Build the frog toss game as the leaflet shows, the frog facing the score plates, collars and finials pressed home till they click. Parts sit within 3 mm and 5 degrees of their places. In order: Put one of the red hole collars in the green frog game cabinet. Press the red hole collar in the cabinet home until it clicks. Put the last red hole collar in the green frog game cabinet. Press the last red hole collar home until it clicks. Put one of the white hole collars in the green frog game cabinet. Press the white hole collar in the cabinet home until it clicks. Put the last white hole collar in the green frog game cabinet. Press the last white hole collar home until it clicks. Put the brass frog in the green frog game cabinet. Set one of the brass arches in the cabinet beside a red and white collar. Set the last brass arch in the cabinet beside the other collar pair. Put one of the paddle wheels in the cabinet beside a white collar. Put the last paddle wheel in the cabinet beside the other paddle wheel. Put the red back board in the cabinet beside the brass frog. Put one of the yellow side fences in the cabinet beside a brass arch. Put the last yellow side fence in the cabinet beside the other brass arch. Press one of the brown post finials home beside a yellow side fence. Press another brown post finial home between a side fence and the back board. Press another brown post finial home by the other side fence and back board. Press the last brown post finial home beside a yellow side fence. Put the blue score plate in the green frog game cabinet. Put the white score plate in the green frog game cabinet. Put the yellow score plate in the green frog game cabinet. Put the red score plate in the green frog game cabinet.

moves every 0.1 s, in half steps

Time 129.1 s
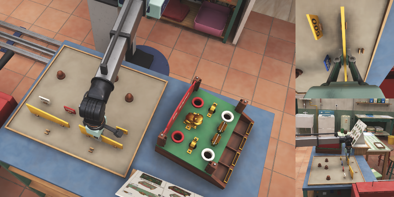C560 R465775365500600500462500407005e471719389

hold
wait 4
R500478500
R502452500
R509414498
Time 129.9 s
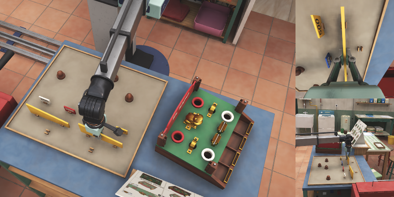C560 R465772365500600500462500407005e471716389

R522386494
R544370486500502500500
R567372481500504500500
R593386474500506500500
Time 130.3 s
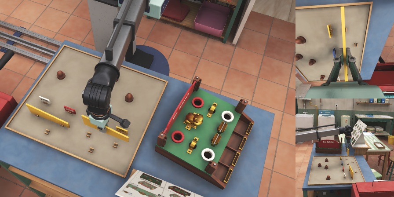C560 R473748362500600500461500408005e477697387

R615404468500506500500
R629424465500506498500
R638440462500508498500
R643456459500508498500
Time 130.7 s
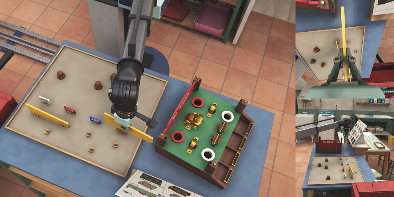C560 R496735356500600500457500410005e496684381

R647466458500508500500
R649474458500508500500
R649482458500508500500
R647490458500508498500
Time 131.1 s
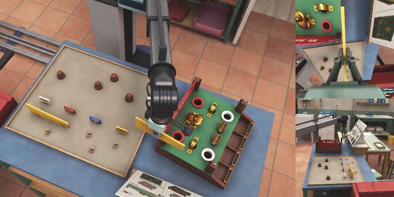C560 R519730350499600500453500412005e519679374

R640498461500508498500
R616508468
R589518475498504500500
R556526485
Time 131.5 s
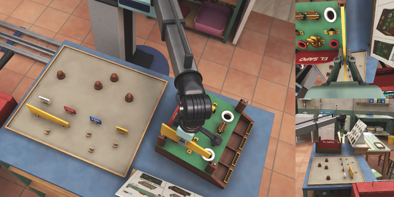C560 R542732344500600500449500414005e539680368

R533528490
R515524497
R504518499
R500512500
